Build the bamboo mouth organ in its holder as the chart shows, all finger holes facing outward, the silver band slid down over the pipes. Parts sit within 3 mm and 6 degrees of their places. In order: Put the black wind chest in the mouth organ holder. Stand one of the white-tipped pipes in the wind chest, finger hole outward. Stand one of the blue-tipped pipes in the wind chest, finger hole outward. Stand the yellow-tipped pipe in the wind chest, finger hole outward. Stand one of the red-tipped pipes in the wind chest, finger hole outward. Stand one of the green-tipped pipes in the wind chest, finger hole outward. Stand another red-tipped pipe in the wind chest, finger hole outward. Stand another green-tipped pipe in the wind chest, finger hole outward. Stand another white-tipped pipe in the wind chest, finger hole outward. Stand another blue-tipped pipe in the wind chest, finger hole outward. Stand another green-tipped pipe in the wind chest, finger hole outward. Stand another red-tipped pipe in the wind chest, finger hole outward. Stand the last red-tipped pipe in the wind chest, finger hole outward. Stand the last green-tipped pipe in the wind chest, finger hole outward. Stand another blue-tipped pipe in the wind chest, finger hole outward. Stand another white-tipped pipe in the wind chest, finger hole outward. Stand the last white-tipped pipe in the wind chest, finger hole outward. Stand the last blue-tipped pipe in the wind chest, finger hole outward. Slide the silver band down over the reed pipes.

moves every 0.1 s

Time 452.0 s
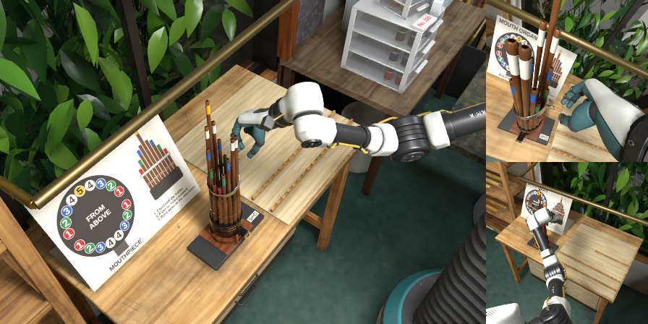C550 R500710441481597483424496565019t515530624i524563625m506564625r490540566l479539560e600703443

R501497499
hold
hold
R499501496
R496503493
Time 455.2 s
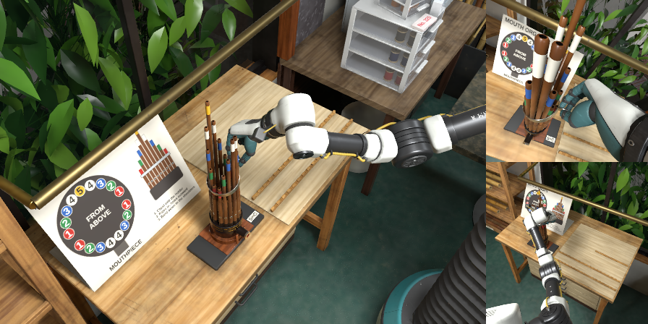C550 R496715435481597482423497564000t515539624i524554625m506553625r491540559l479540554e598701437

R502497500498500502500
R503498501496500504500r499501499l500501498
R503499502495500506500
R504499502494500506500
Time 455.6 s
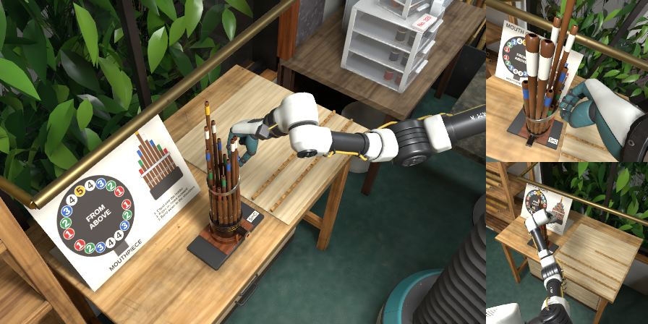C550 R496715436476595478424495564000t515539624i524554625m506553625r490541557l478541551e600704441

R504499501493500506500m500495497r500501499
R503499502493500506500
R503500502494500506500
R503499502495500505500i499495499r500502499
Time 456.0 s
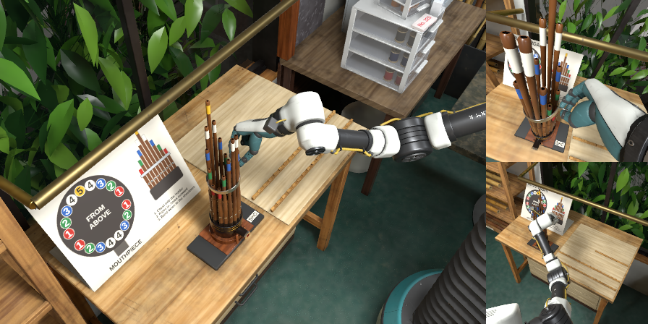C550 R497715436468590469424495565000t515539624i524554625m506553625r490542556l478541551e603709448

R503499501496500504500
R503498501497500502500
hold
hold
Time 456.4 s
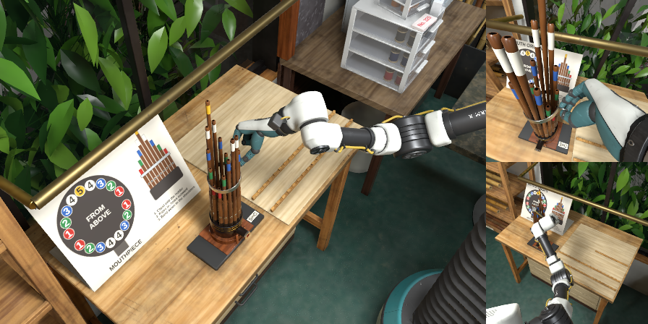C550 R497715437465587466424495565000t515539624i524554625m506553625r490543556l478541551e605710451

hold
R501501499500500502500
R501504500
R502506500499499503500
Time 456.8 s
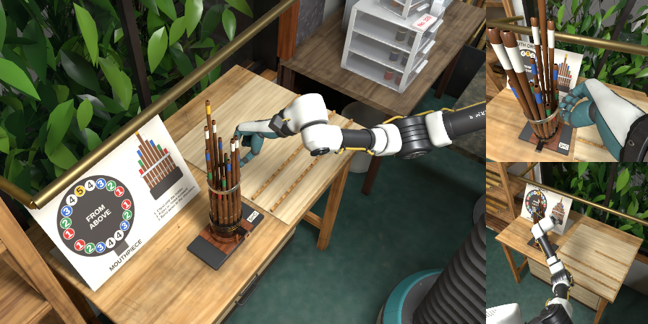C550 R497716437464587466424494565000t515539624i524554625m506553625r490543556l478541551e606711451

R502505500498499503500
R502505500497500503500
R502506501497500503500
R502508501496500504500
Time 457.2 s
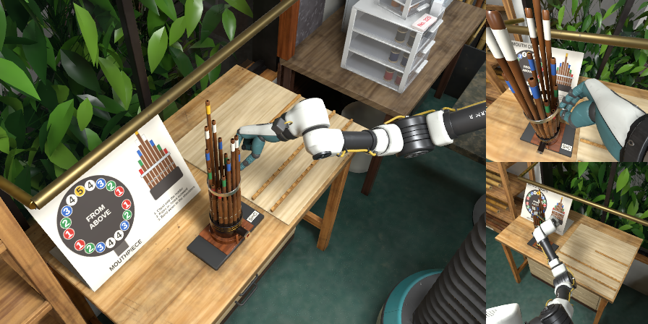C550 R497720437461584462424493565000t515539624i524554625m506553625r490543556l478541551e608713454

R502511501495500504500
R502512501495500504500
R502512500496500504500
R502510500497500503500
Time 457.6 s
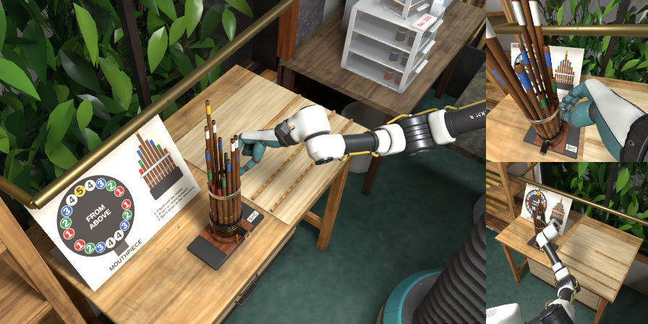C550 R497725437456579457424493565000t515539624i524554625m506553625r490543556l478541551e612716458

R502509500498500502500
R501506500
R502505499
R502502499
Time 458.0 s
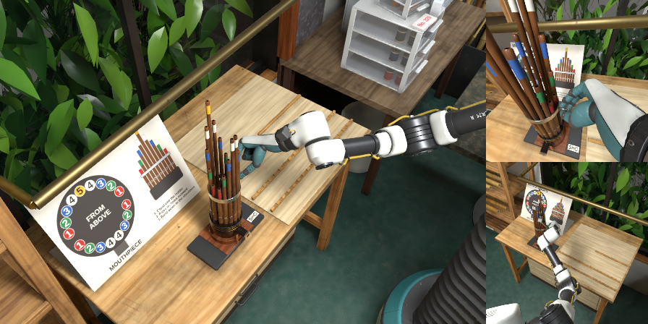C550 R497729437455577456425493565000t515539624i524554625m506553625r490543556l478541551e614718459

hold
R501499500
hold
hold
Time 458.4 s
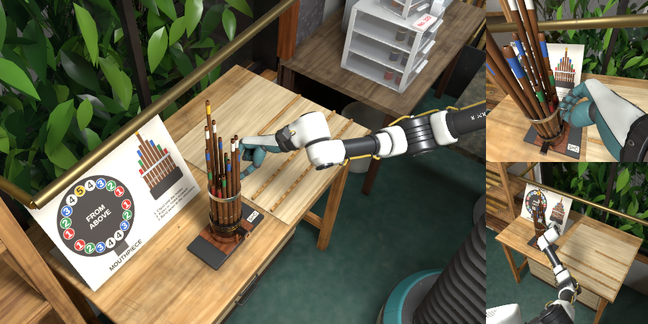C550 R497729437455577456425493565000t515539624i524554625m506553625r490543556l478541551e614718459

R501498499501500499500
R501498499502500498500t501512496i498494497
R501498499503500497500t501510497
R501498499503500497500i499495498
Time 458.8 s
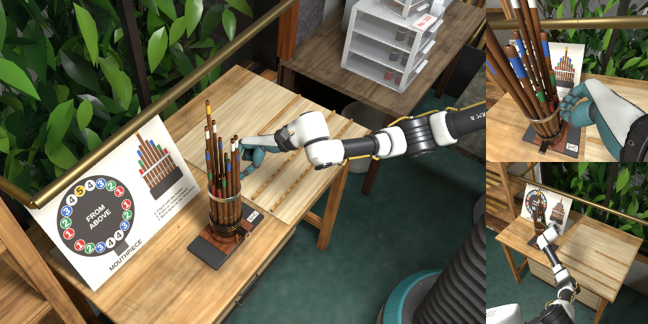C550 R497729437457580457424494565000t515539624i523553625m506553625r490543556l478541551e613717458

Rm500496498
hold
R501498500
Rt501511496i498494498m499494498
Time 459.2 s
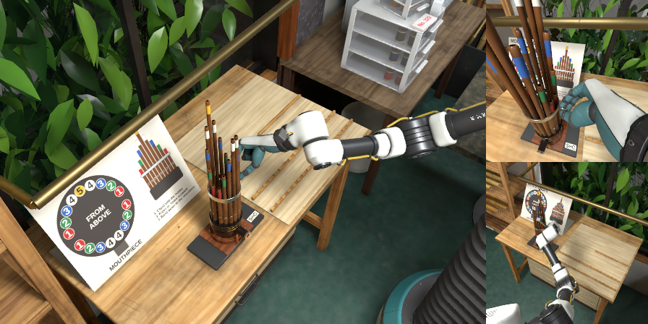C550 R497729437458581459424494565000t515539624i524554625m507554625r490543556l478541551e612717457

Rt500507498i499496499m499496499
Rt500502499i500499499m500499499
Rt500499500i500501500m501501500
Rt500497500i500503500m501503500
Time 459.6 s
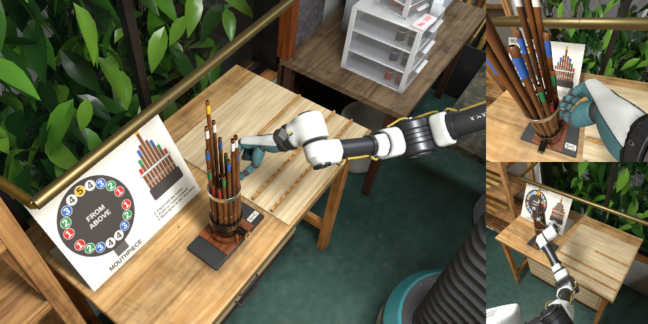C550 R497729437458581459424494565002t515538624i524554625m507554625r490543556l478541551e612717457

Rt500495500i500505500m500505500
Rt500492500i500508500m499509500r500498504l500500503
Rt500495500m499507500l500499503
Rr500498507l501498506
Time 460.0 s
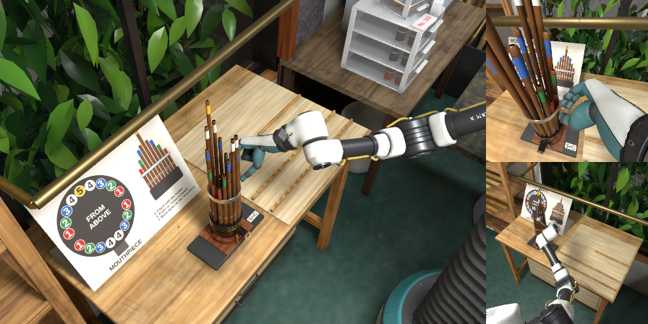C550 R497729437458581459424494565016t515531624i524562625m506563625r490542559l478541553e612717457

Rm500501500r500499504l500499504
Rr500500504l500500503
R502498501r500500502l500500502
R507497506r500500502
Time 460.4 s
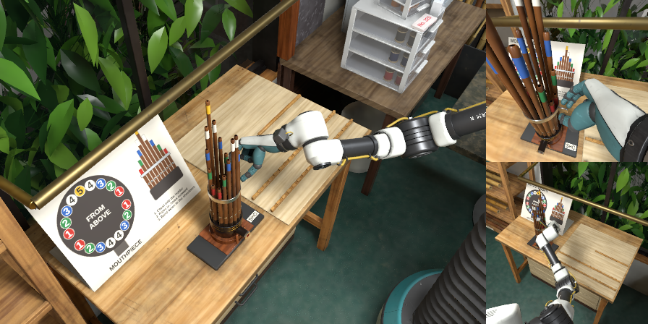C550 R497729437458581459424494565018t515531624i524563625m506563625r490541564l478540558e612717457

R513496513r500500502
R517495518l500500501
R518496520r500499501
R516497517
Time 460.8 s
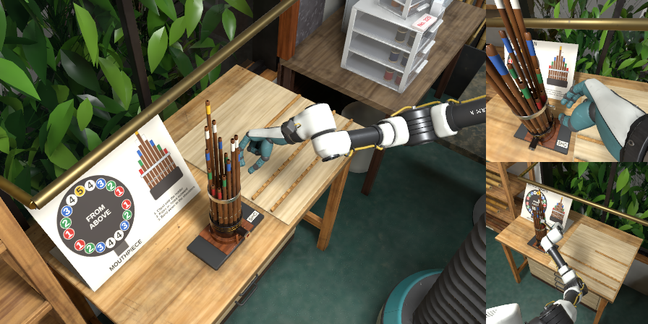C550 R502728444458581459424494565018t515531624i524563625m506563625r490541566l478540559e617716469

R513497512l501499501
R507497505
hold
hold
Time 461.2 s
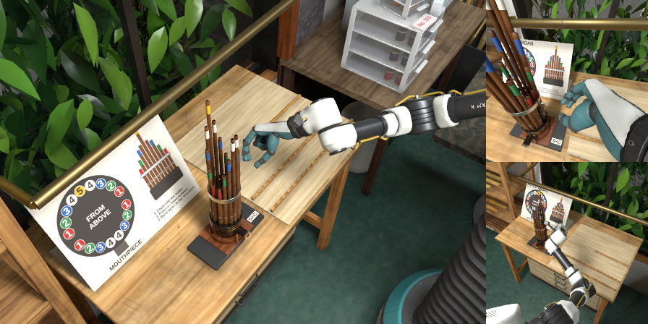C550 R506728447458581459424494565018t515531624i524563625m506563625r490540566l479539560e619715475

R503502502498500496500
R506507505496500491500
R509511508494499487500
R512513510492499483500
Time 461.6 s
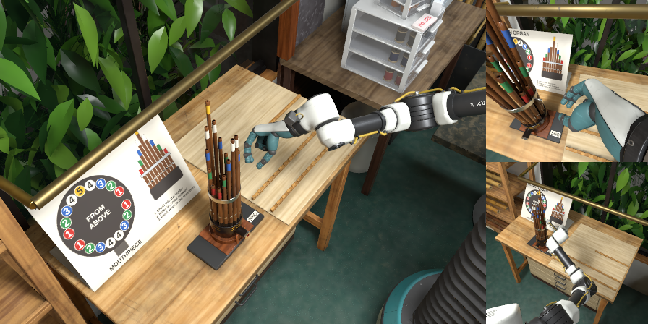C550 R508732449467583454424506565018t515531624i524563625m506563625r490540566l479539560e618712478

R515515511491499481500
R517515512491499480500
R519515512491499480500
R521514512490499480500
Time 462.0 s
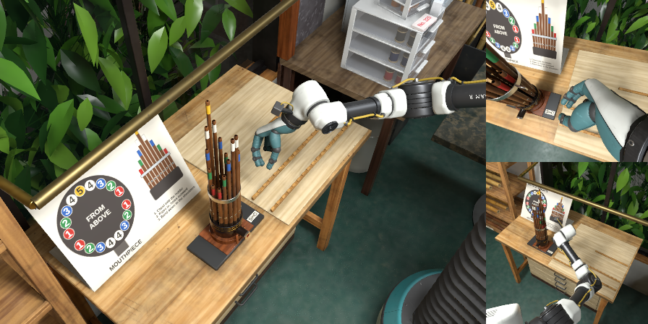C550 R515739454492581443429536561018t515531624i524563625m506563625r490540566l479539560e616706483

R523514512490499480500
R525513513490499480500
R528513513489499480500
R530512514489499480500
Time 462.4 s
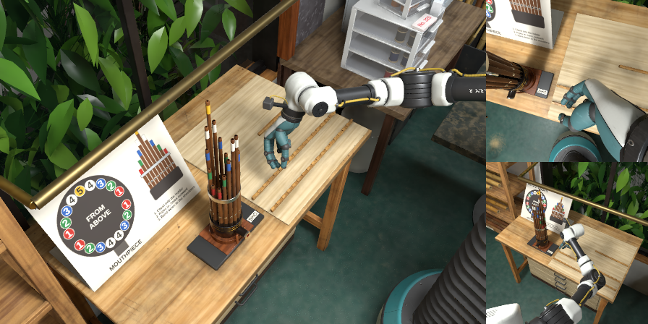C550 R526745459515570431444564552018t515531624i524563625m506563625r490540566l479539560e616700487

R532512514489499481500
R533513513489499482500
R533514512489500482500
R531513510490500484500
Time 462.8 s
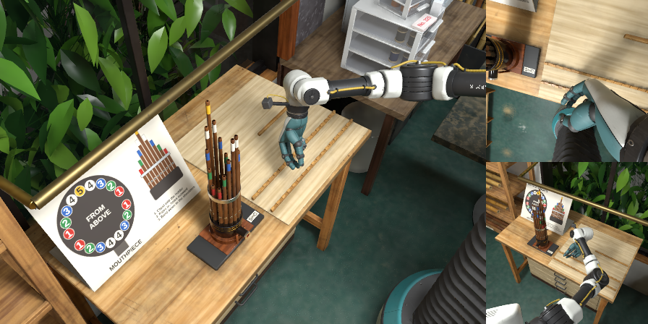C550 R539751464532552421463584540018t515531624i524563625m506563625r490540566l479539560e616698490

R525512507493500488500
R518510505495500492500
R510506501498500495500
hold
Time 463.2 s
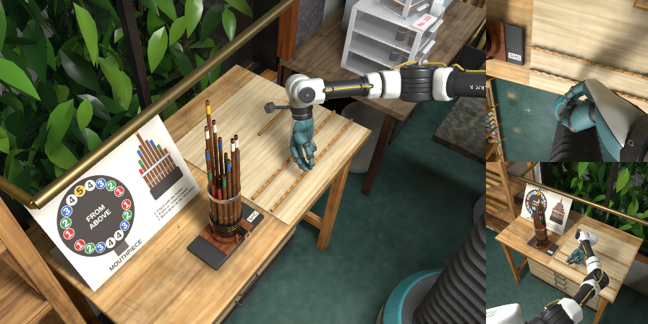C550 R547755466538540417475591533018t515531624i524563625m506563625r490540566l479539560e617699489

R502498499
hold
hold
B501494505
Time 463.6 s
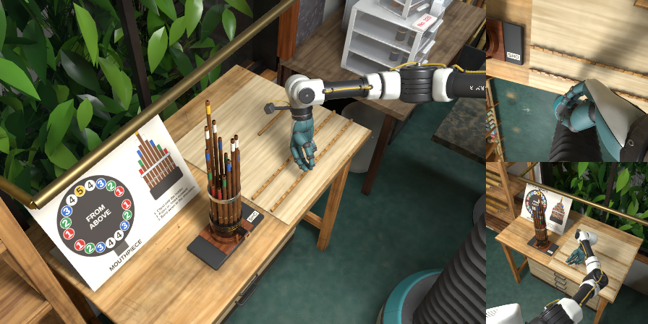C550 R547755466538540417476591533018t515531624i524563625m506563625r490540566l479539560e616699489

B503485515
B505475525
B506466533
B508459540
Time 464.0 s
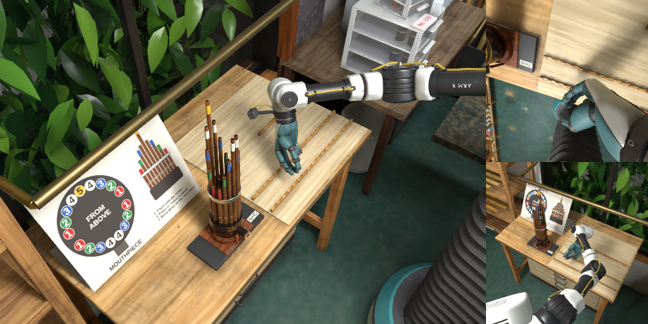C550 R534755462545540420473591531018t515531624i524563625m506563625r490540566l479539560e604699490

B509455545
B509454546
B509455545
B509459541
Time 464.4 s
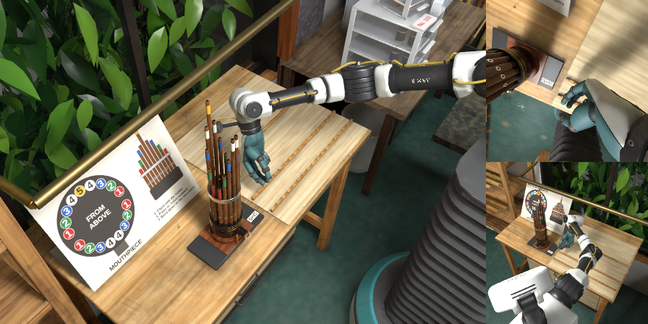C550 R515756455554540426470591527018t515531624i524563625m506563625r490540566l479539560e579699490

B507465535
B505474527
B503484517
B501493507
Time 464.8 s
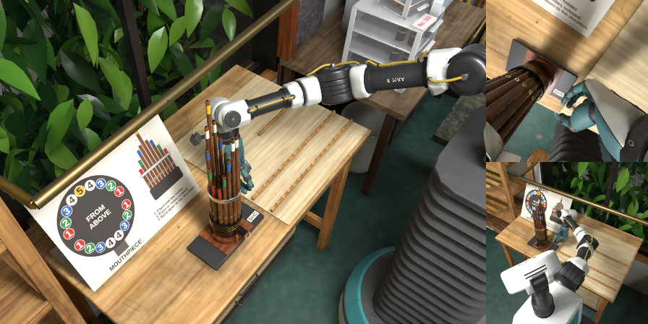C550 R502756447561540431467591525018t515531624i524563625m506563625r490540566l479539560e563699489

hold
hold
hold
hold
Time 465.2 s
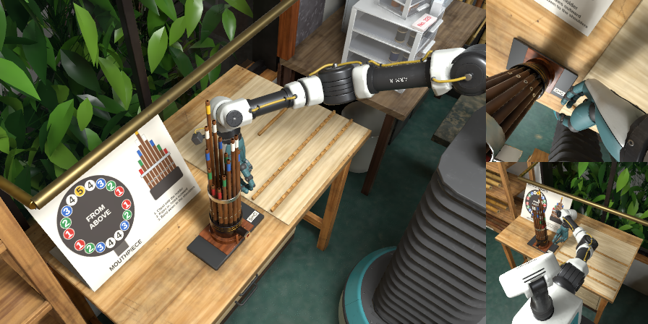C550 R503755447560541431467591525018t515531624i524563625m506563625r490540566l479539560e563699489

hold
hold
hold
hold
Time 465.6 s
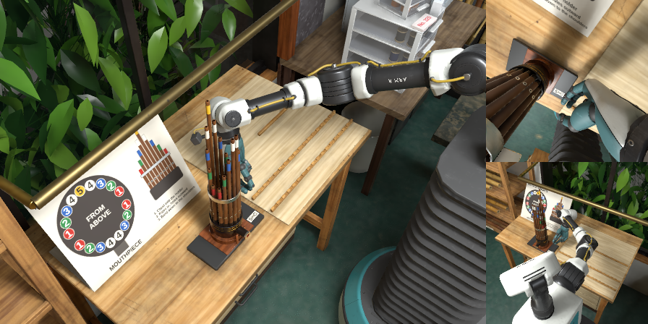C550 R503755447560540431467591525018t515531624i524563625m506563625r490540566l479539560e563699488

hold
R502499500
R501503500
R501506499500499500500
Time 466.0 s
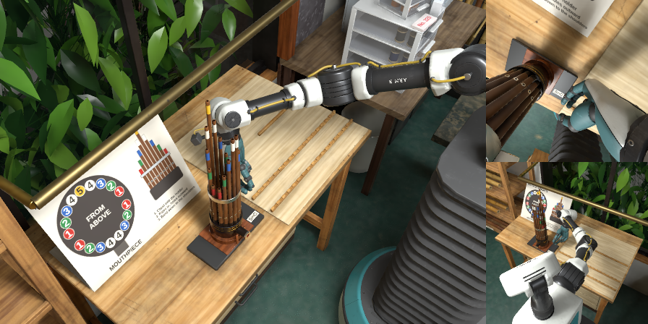C550 R503757447560541431467591525018t515531624i524563625m506563625r490540566l479539560e563699488

R502506499
hold
R502500500
hold
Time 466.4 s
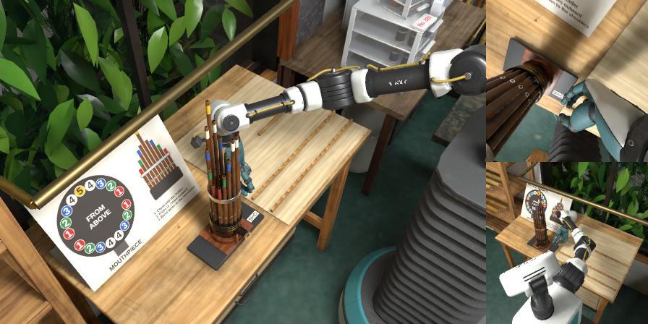C550 R503758447561540432467591525018t515531624i524563625m506563625r490540566l479539560e563701486

hold
hold
R505498499498496502500t500503499i500498499m500498499
R508498499495492505500t501514496i499493498m500493497r500501498l500501498
R511499498492488507500t500505499i500497499m500497499r500501500l500500499
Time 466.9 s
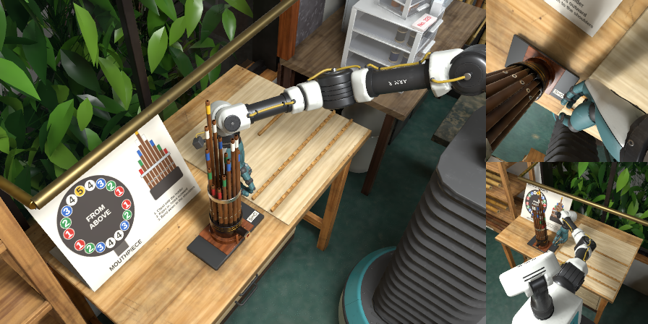C550 R504759447564540434463591519011t515535623i523561624m506561624r490540566l479539559e563700487

R513500498490485508500t502515495i499493498m499493497r500501498l500500498
R515500497488483509500t499494503i501502502m500502502r500500501l500500501
R517499497488482510500t500503499i500499500m500498500r500500499l500501500
R518499497488482510500t499490503i501504501m500504502r500499501l500500501
